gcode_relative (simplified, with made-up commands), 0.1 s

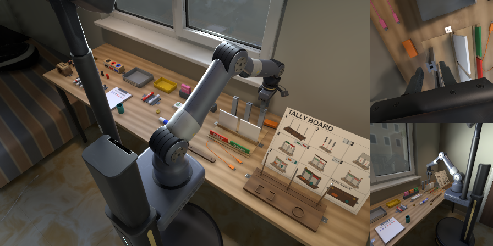R 620 -134 957, 0 0 -100, -100 1 0, 38. Base. Camera -342 -417 1792, 54 45 -71, 61 -79 -4

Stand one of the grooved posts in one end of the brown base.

G91 G1 X0.1 Y-0.6 Z-9.8
